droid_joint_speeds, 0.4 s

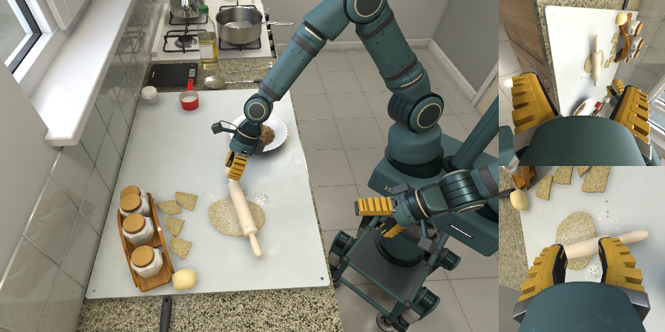R joints 30 18 -8 113 23 13 -21, 501 -481 136, 52 -4 -85, -59 -74 -32, 44. L joints -29 25 3 134 -4 -11 69, 435 -100 195, 43 -58 -69, 42 -54 73, 84. Torso joints 156. Camera 900 -47 847, -47 -44 -76, -67 74 -1

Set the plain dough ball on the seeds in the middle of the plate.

[-1.10, 0.47, -0.80, -0.35, -0.76, -0.14, 1.08, 0.33, 0.69, -0.18, 0.28, -0.05, -0.29, 0.23, 0.00, 0.00, 0.000]
